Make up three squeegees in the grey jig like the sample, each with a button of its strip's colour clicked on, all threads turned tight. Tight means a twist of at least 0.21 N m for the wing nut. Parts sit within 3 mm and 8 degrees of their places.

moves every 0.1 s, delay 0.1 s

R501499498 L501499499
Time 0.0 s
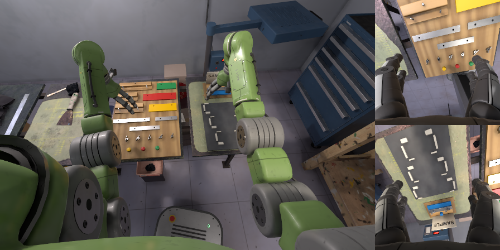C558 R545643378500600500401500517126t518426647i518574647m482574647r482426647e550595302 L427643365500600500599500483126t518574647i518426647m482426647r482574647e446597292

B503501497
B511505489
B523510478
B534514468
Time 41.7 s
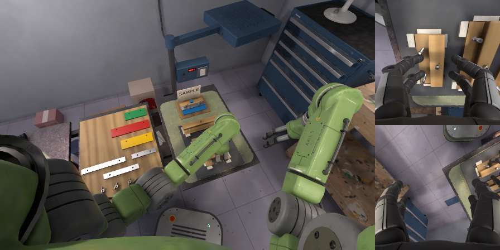C558 R597642319500600500401500517126t518426647i518574647m482574647r482426647e563605255 L536682328499600501469499595056t519536647i518463647m482464647r482534646e480625275

L473470509499499499500
L459478513
L450488516
L446495517
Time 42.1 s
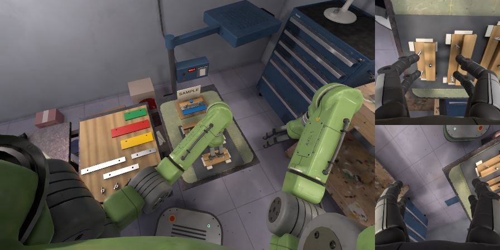C558 R597642319500600500401500517126t518426647i518574647m482574647r482426647e563605255 L527671331501600500469500595068t519542647i518458647m482458646r482542646e475622275

L446496518
L447496518
L447496518
L447497517
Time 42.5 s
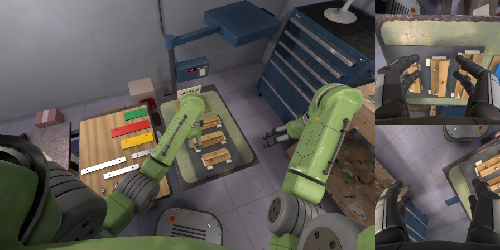C558 R597642319500600500401500517126t518426647i518574647m482574647r482426647e563605255 L505669339501600500469501595068t519542647i518458647m482458646r482542646e467623273

L446498517e489505503
Re500501501 L447499517501499501500e490506506
L446500518
L446501518
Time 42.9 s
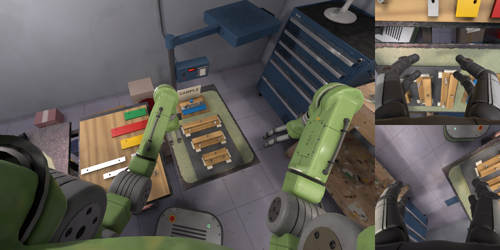C558 R597642319500600500401500517126t518426647i518574647m482574647r482426647e563605255 L483668346501600500468500595068t519542647i518458647m482458646r482542646e462624274

L447502518
L448504518
L448506517
L448509517
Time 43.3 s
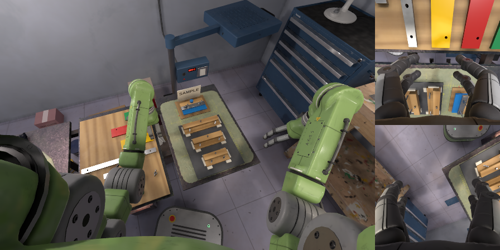C558 R597642319500600500401500517126t518426647i518574647m482574647r482426647e563605255 L461669354501600500468500595068t519542647i518458647m482458646r482542646e457625279

L448511517500499501500
L452511516
L457510515
L467508511
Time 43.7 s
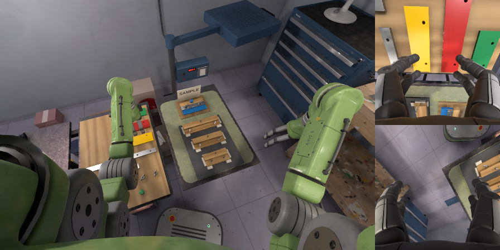C558 R597642319500600500401500517126t518426647i518574647m482574647r482426647e563605255 L440674361501600499467501594068t519542647i518458647m482457646r482542646e451625287

L476506508
L485503505
L491502502
hold
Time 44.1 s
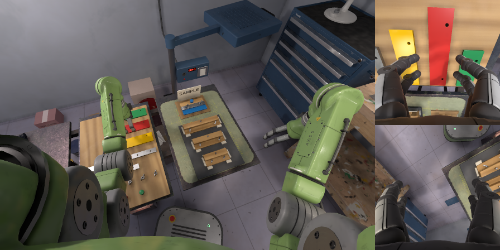C558 R597642319500600500401500517126t518426647i518574647m482574647r482426647e563605255 L428677365500600499467501594068t519542647i518458647m482457646r482542646e447625291

L499500500
hold
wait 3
L501499499
L502499499
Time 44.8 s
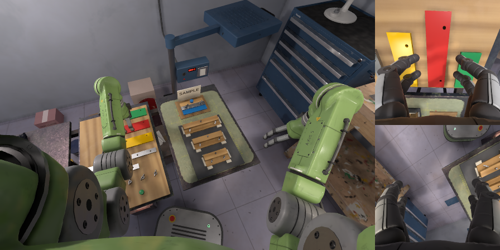C558 R597642319500600500401500517126t518426647i518574647m482574647r482426647e563605255 L427677366500600500467500594068t519542647i518458647m482457646r482542646e447625292

hold
hold
hold
L500507498t500495500i500505500m500505500r500495500
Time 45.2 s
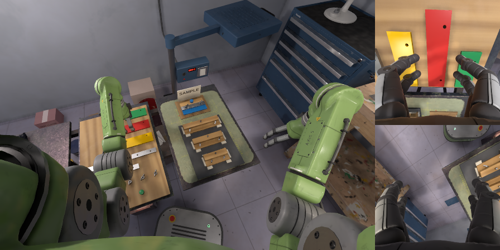C558 R597642319500600500401500517126t518426647i518574647m482574647r482426647e563605255 L428677366500600500467500594068t519542647i518458647m482457646r482542646e447625292

L500515498
L500518498t500495500i500505500m500505500r500495500
L500516499t500495500i500505500m500505500r500495500
L500513499t500495500i500505500m500505500r500495500
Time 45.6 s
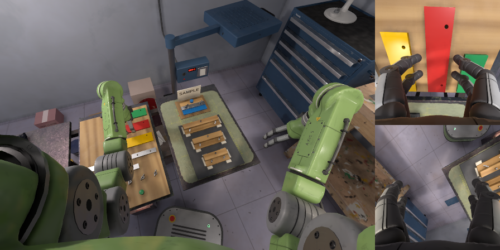C558 R597642319500600500401500517126t518426647i518574647m482574647r482426647e563605255 L428683365500600500467500594058t519536647i518462647m482462646r482537646e447626291

L500510499t500494500i500505500m500505500r500495500
L500506499t500494500i500505500m500505500r500495500
L501502499t500497500i500505500m500505500r500495500
Lt500500499i500501500m500499500r500495500
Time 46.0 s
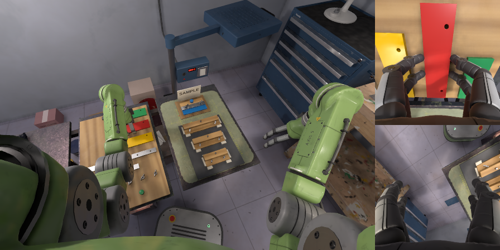C558 R597642319500600500401500517126t518426647i518574647m482574647r482426647e563605255 L428687366500600500467500594048t519531647i518467647m482467647r482531646e447628291

Lt500493498i500507498m500507499r500493499
Lt500483495i500521494m500521494r500480494
Lt500475492i500534488m500535488r500468488
Lt500473491i500537486m500537486r500465486
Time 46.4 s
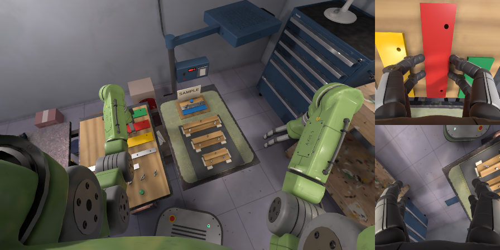C558 R597642319500600500401500517126t518426647i518574647m482574647r482426647e563605255 L428687366500600500467500594044t519528646i518469646m482469646r482529646e447628291

L500503498t500482493i500530489m500529489r500471489
Lt500481492i500530488m500530488r500470488
Lt500480492i500532488m500531488r500469487
Lt500479492i500533487m500532487r500468487
L500502498
L500501498
L500498499
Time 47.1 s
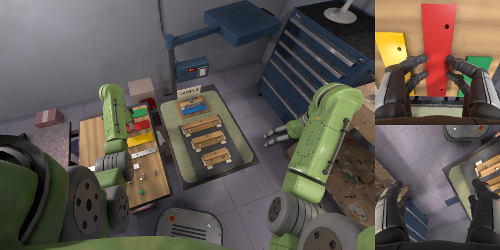C558 R597642319500600500401500517126t518426647i518574647m482574647r482426647e563605255 L428686366500600500467500594034t519523645i518473646m482473645r482526646e447627291

L500489499
L501477499
L509466498
L520462497
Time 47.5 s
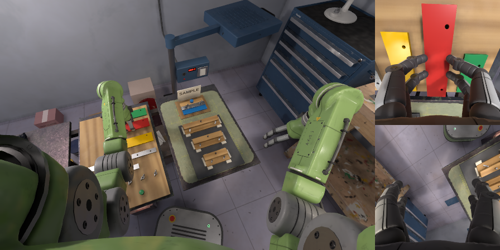C558 R597642319500600500401500517126t518426647i518574647m482574647r482426647e563605255 L428680365500600500467500594034t519523645i518474646m482473646r482526646e447626290

L535471495
L547484495
L554493494
Re500499501 L556495494e518502494
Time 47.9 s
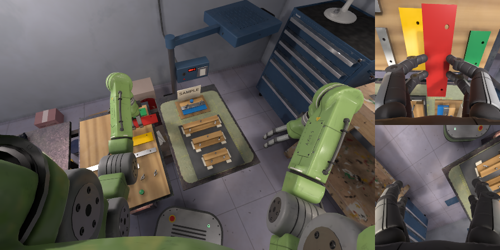C558 R597642319500600500401500517126t518426647i518574647m482574647r482426647e563605255 L444670364499600500467500594034t519523645i518474646m482473646r482526646e452623289

L555496494
L555496494
L555498494
L555498494
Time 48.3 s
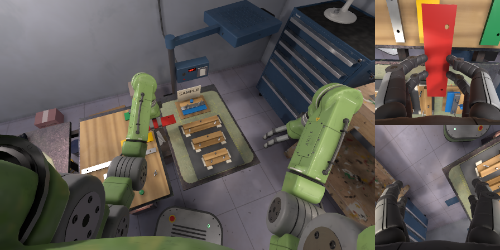C558 R597642319500600500401500517126t518426647i518574647m482574647r482426647e563605255 L467669361499600500467500594034t519523645i518474646m482473646r482526646e459624287

L554499494
L554500494
L554502494
L554503494
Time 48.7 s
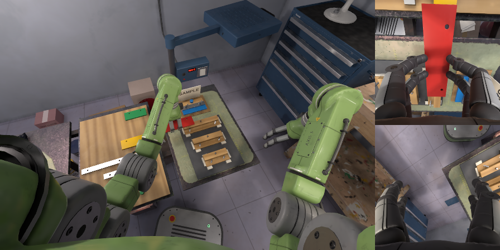C558 R597642319500600500401500517126t518426647i518574647m482574647r482426647e563605255 L489669359499600500467500594034t519523645i518474646m482474646r482526646e466622287

L554504494
L553505494
L549505494
L543505495
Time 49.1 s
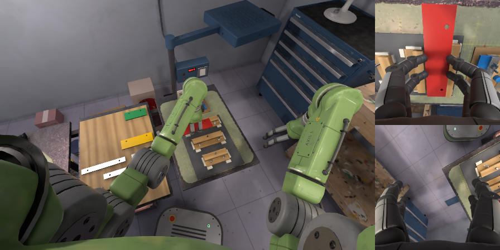C558 R597642319500600500401500517126t518426647i518574647m482574647r482426647e563605255 L512672357499600500467500594034t519523645i518474646m482474646r482526646e475620290

L534504496
L525503496
L516502497
L508500498
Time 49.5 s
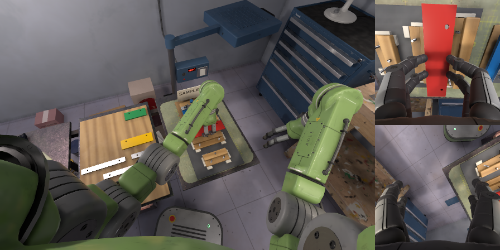C558 R597642319500600500401500517126t518426647i518574647m482574647r482426647e563605255 L525674356499600500467500594034t519523645i518474646m482474646r482526646e482618292

hold
L500499499
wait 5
L498499500
hold
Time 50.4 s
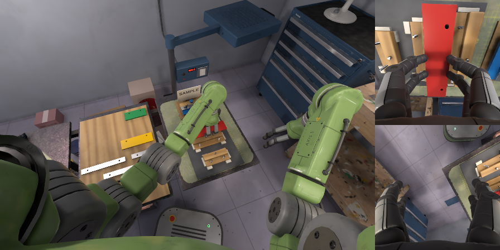C558 R597642319500600500401500517126t518426647i518574647m482574647r482426647e563605255 L527674355500600500467500594034t519523645i518474646m482474646r482526646e483618292

hold
hold
L497500506
L494501513
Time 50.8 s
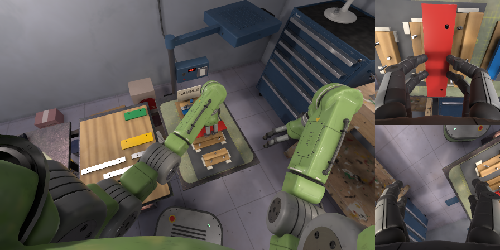C558 R597642319500600500401500517126t518426647i518574647m482574647r482426647e563605255 L527674356500600500467500594034t519523645i518474646m482474646r482526646e483618292

L494502515
L494503512
L496502508
L497503505
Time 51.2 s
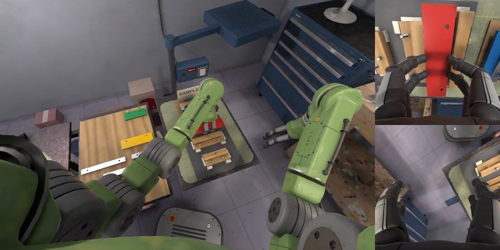C558 R597642319500600500401500517126t518426647i518574647m482574647r482426647e563605255 L525675361500600500467500594034t519523645i518474646m482474646r482526646e483617296

L498503503
L498504500
L499504499501500500500
L499505499
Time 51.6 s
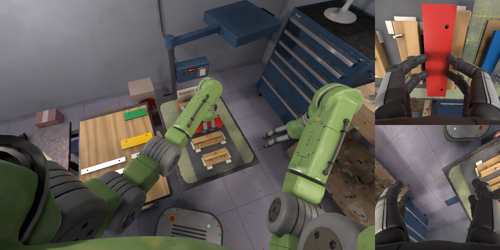C558 R597642319500600500401500517126t518426647i518574647m482574647r482426647e563605255 L524677363500600500467500594034t519523645i518474646m482474646r482526646e483617297

hold
L499501499
hold
hold
L499502499
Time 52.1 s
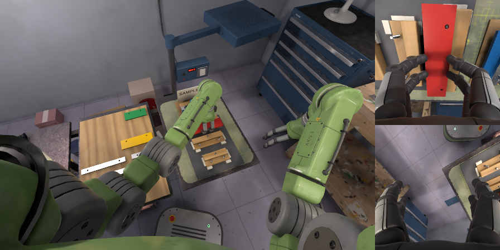C558 R597642319500600500401500517126t518426647i518574647m482574647r482426647e563605255 L524679363500600500467500594034t519523645i518474646m482474646r482526646e483617297

L499505499
L499507499
L499506500
hold
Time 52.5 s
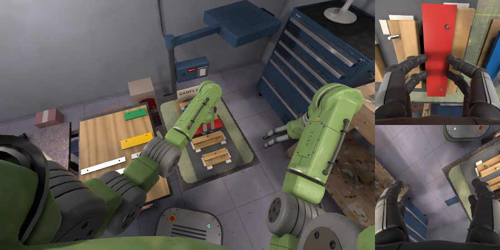C558 R597642319500600500401500517126t518426647i518574647m482574647r482426647e563605255 L524681363500600500467500594034t519523645i518474646m482474646r482526646e483618297

L499500499
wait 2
Lt499482493i500529489m500529489r500471489
Lt500496498i500512496m500512496r500488496
L500498499t500513501i500492500m500492500r500509500
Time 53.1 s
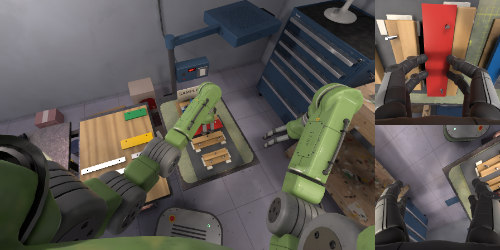C558 R597642319500600500401500517126t518426647i518574647m482574647r482426647e563605255 L524682363500600500467500594034t519523645i518474646m482474646r482526646e483618297

L500497499t500519501i500484501m500484501r500516501
L499496499t500519501i500481501m500480501r500518501
L498495499t500509501i500489501m500489501r500511501
L497487499t500502500i500496500r500503500
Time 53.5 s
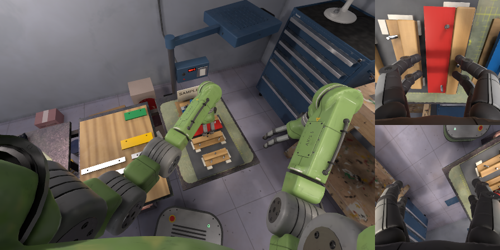C558 R597642319500600500401500517126t518426647i518574647m482574647r482426647e563605255 L524681363500600500467499594067t519542646i518459647m482458647r482541647e483618297

L492478498
L477476495m500501500
L461480492e480507488
L450487489e475511484
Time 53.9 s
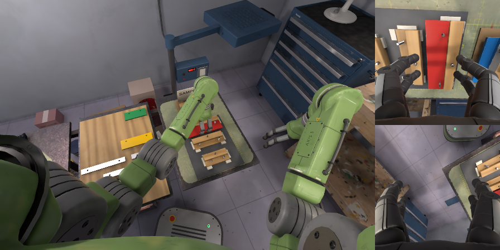C558 R596642319500600500401500517126t518426647i518574647m482574647r482426647e562605254 L518673362500600501467499594069t519543646i518457647m482457647r482543647e480617295

L444492488e473511482
L442496488
L442497489
L442499489
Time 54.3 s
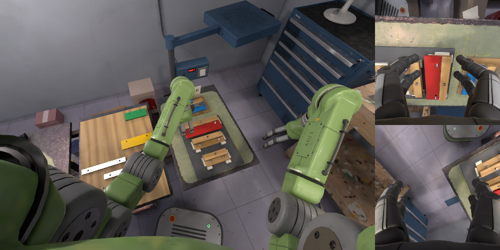C558 R597643319500600500401500517126t518426647i518574647m482574647r482426647e563605255 L496670358500600501467499594069t519543646i518457647m482457647r482543647e470623287

L443500488
L443501488
L443502488
L444506488
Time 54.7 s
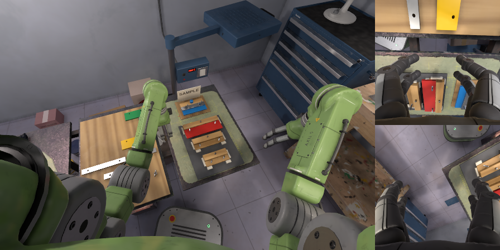C558 R597643319500600500401500517126t518426647i518574647m482574647r482426647e563605255 L472670353501600501467499594069t519543646i518457647m482457647r482543647e461625279

L445510488
L448512489
L454512491
L463511492
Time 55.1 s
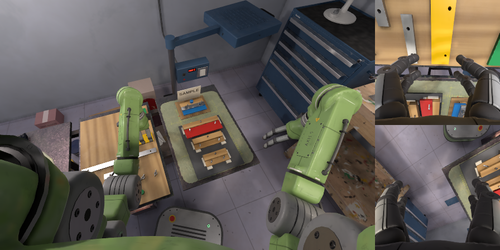C558 R597643319500600500401500517126t518426647i518574647m482574647r482426647e563605255 L450674349501600500467500594069t519543646i518457647m482457647r482543647e456628274

L473508494
L483505496
L490503498
hold
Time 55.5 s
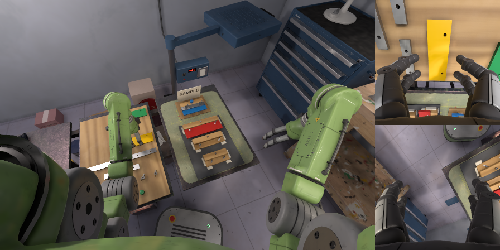C558 R597643319500600500401500517126t518426647i518574647m482574647r482426647e563605255 L440678347500600500467500594069t519543646i518457647m482457647r482543647e453630272

L499500499
hold
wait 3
L501499498
hold
